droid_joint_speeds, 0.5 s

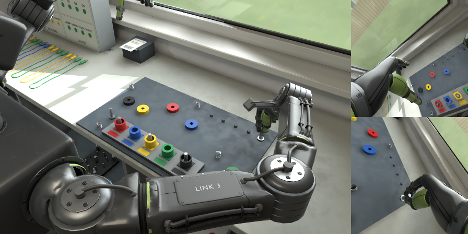R joints 89 47 -93 67 106 -52 -27, 624 -284 81, -1 -1 -100, 76 65 -1, 1, tips 16 38 124, 24 52 125, 6 56 125, -9 40 59, -21 40 54. L joints 111 20 -56 84 70 -115 55, 491 84 425, 0 0 -100, -100 0 0, 96, tips 15 12 123, 21 -106 124, 4 -106 125, -13 -107 122, -28 -104 102. Torso joints 397. Base. Camera -62 -485 709, 59 48 -65, 61 -79 -2

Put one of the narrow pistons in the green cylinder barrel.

[0.24, 0.22, -0.11, 0.93, -0.44, 0.02, 0.90, 1.00, 0.000, 0.000, 0.000, 0.000, 0.000, 0.000, 0.000, 0.000, 0.000, -0.002, 0.002, -0.001, -0.001, 0.002, -0.002, 0.00, 0.00, 0.00, -0.01, 0.00, 0.00, 0.00, 0.00, 0.000, 0.000, 0.000, 0.000, 0.000, 0.000, 0.000, 0.000, 0.000, 0.000, 0.000, 0.000, 0.000, 0.000, 0.000, 0.000, 0.000, 0.000, 0.000]
